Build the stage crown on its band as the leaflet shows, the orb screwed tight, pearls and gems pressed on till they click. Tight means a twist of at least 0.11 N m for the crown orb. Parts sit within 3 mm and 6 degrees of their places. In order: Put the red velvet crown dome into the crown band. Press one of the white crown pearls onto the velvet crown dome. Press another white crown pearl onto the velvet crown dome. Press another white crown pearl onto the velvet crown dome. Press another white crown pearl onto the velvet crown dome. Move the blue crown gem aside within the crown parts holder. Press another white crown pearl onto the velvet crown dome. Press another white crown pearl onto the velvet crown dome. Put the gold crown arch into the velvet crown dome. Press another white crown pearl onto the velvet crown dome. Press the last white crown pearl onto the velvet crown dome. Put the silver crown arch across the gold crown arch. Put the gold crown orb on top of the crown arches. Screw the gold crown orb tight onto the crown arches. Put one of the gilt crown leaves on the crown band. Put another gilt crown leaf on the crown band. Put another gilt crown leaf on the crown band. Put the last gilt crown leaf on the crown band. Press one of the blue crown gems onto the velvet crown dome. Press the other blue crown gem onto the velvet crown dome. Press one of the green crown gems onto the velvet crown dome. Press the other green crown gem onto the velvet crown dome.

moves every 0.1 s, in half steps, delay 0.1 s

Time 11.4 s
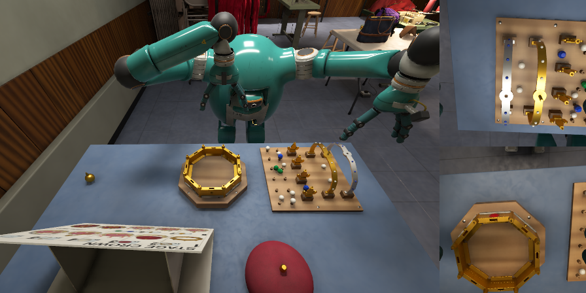C544 R505592397500600500600500499126t500425646i512574647m488574647e435562395 L607592356500600499400500500126t500575645i512426647m488426647e649564411

hold
B501499496
B503497486
B505495472
B507493458
B509490446
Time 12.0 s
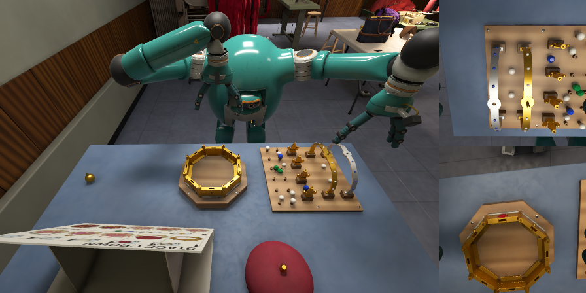C544 R498592397500600500600500494126t500425646i512574647m488574647e430562398 L598592351500600499400500506126t500575645i512426647m488426647e645564405

B511488437
B512487430
B512486427
B512486427
B511487430
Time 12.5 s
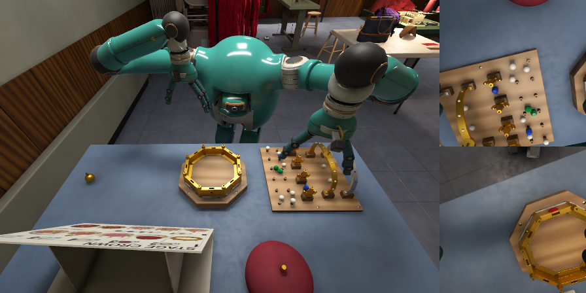C544 R470592402500600500595500469126t500425646i512574647m488574647e406562420 L555592333500600499405500531126t500575645i512426647m488426647e616564374

B510488435
B510489443
B508491453
B506494465
B503497479
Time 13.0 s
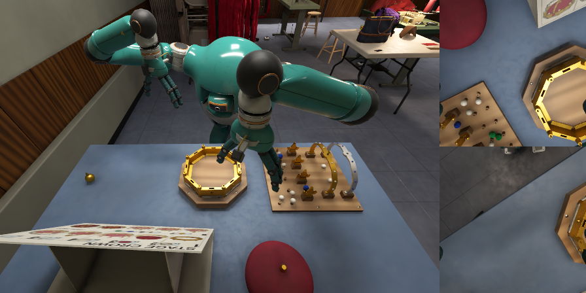C544 R447592413500600500586500449126t500425646i512574647m488574647e388562446 L515592327500600500414500551126t500575645i512426647m488426647e581564353

hold
hold
hold
hold
hold
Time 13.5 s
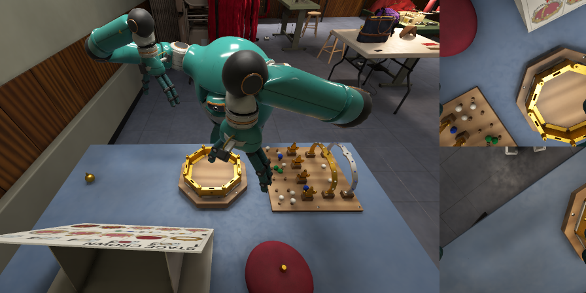C544 R445592415500600500585500447126t500425646i512574647m488574647e386562450 L511592327499600499415500553126t500575645i512426647m488426647e576564351

R495494498500494500500t500506500i500494500m500494500 L506496493t500494500i500506500m500506500
R488488493500486500500t500512500i500488500m500488500e499488512 L512494483t500488500i500512500m500512500e504488503
R474492486500474500500e493482523 L523504465t500488500i500512500m500512500e513482509
R459500479500462500500t500510499i500490499m500490499e490482531 L535520448t500490500i500511500m500511500e520486510
R444510471500446500500t500507500i500489500m500489500e488486536 L548538429t500493500i500511500m500511500e520502506
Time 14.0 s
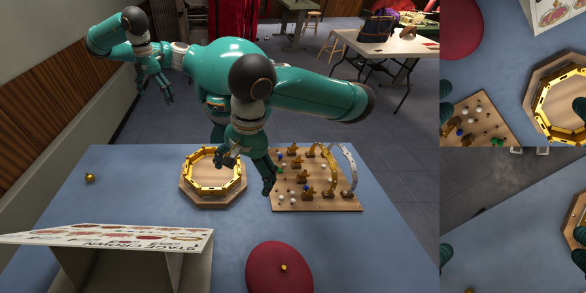C544 R441591413500600500592500460109t500436646i512562647m488562647e385559453 L515592321500600500415500553109t500564646i512438647m488438647e577562351

R434518462500436500500t500506500i500489500m500489500e487488537 L555550415500500500500t500494500i500511500m500511500e514514502
R429524461500430500500t500505500i500488500m500488500e490492531 L560558410t500495500i500511500m500511500
R428524459498426501500t500506500i500489500m500489500e490506520 L560558410t500494500i500511500m500511500
R426528460498426501500t500507500i500488500m500488500e491524504 L556558416t500493500i500511500m500511500
R427526461498428501500t500508500i500488500m500488500e489528505 L549554424t500492500i500511500m500511500
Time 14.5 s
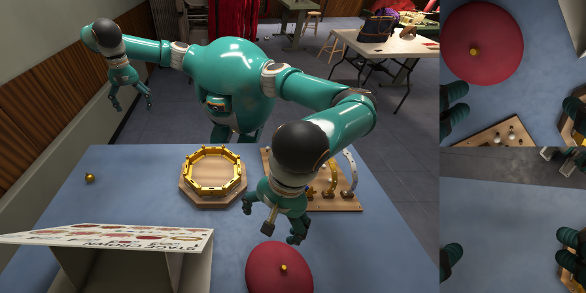C544 R423596402501600500598499521084t500445646i512546647m488546647e382558461 L530606298500600500415499553084t500555646i512453647m488453647e580566351

R427528461500428500500t500509500i500488500m500488500 L538550440t500491500i500512500m500512500
R429526461500426500500t500509500i500488500m500488500 L529540458t500491500i500512500m500512500
R429528461499426503500t500509500i500495500m500495500 L517532474t500491500i500512500m500512500
R429526462499428503500t500509500i500495500m500495500 L508524485500500500500t500492500i500505500m500505500
R436526466500434500500t500511500i500496500m500496500 L504512494t500489500i500506500m500506500
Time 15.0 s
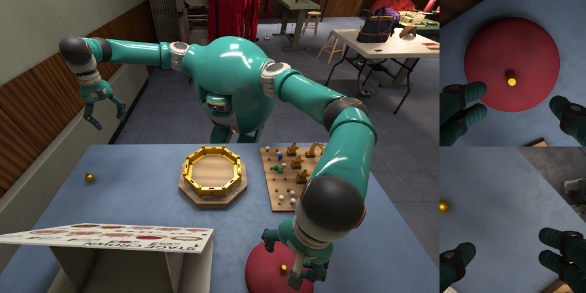C544 R403603391500600500563500578057t500458646i512532647m488532647e380566460 L538618285500600500415500553055t500542646i512470647m488470647e576571349

R444528469498442501500t500512500 Lt500488500i500504500m500504500
R456526476498454501500t500507499i500493499m500493499e501510493 Lt500488500
R467524482498468501500t500503500i500499500m500499500e501508493 Lt500492498i500508498m500508498
R482520489498480501500t500502500e500506496 Lt500496500i500501500m500501500
R490518493501488502500 Lt500498500
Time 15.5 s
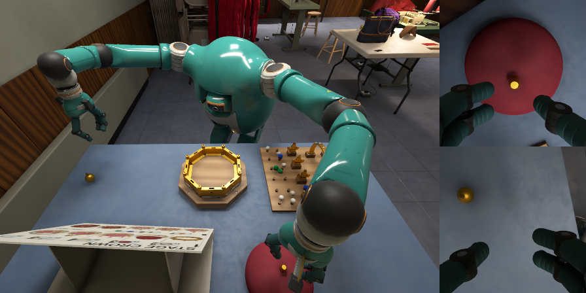C544 R390610385501600500524500597040t500469645i512526646m488526646e381570456 L538619285500600500415500553033t500527645i512477646m488477646e576572349

hold
R500504500
hold
hold
L498514501
L497528504
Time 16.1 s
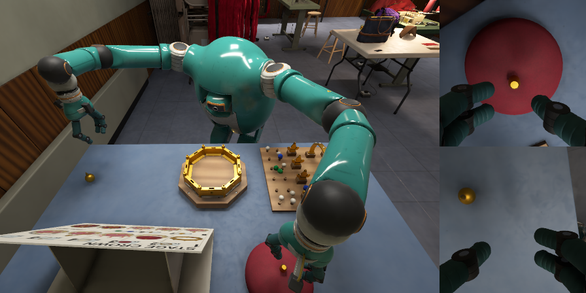C544 R389612384500600500521500598040t500471646i512528647m488528647e381571456 L538618285500600500415500553034t500526646i512475647m488475647e576572349

L497538504
L497540504
L497538504
L499532503
L500526500
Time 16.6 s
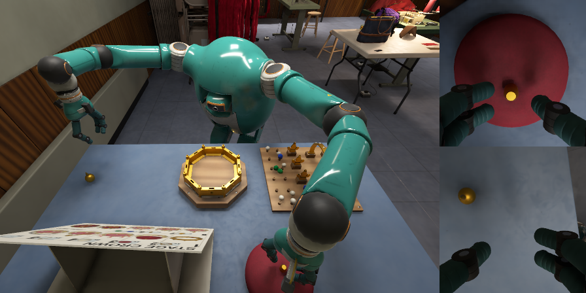C544 R389612384500600500521500598040t500471646i512528647m488528647e381571456 L538628286500600500415500553034t500526646i512475647m488475647e578575349

L500520500
L500512500
hold
hold
Lt500495500i500505500m500505500
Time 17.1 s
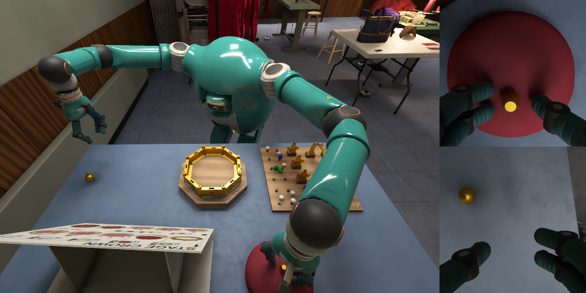C544 R389612384500600500521500598040t500471646i512528647m488528647e381571456 L538632286500600500415500553034t500526646i512475647m488475647e578577349

Lt500494500m500506500
Lt500494500i500505500
L498502501500500500500t500494500i500506500m500506500
Lt500494500i500506500m500506500
Lt500494500i500506500m500506500
